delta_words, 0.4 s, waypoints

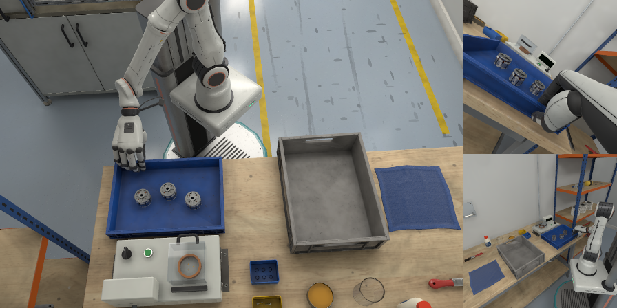R -376 1202 636, 0 93 -38, 5 -38 -92, 3, tips 21 46 176, 26 70 178, 6 70 176, -18 70 173, -39 79 155. Camera 1246, -3 87 49, 100 3 0

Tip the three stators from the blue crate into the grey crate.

R up 70 tipaway 4 ccw 1 tipleft 7 close 3t505536486i502478491m500497498r501496497l500500500
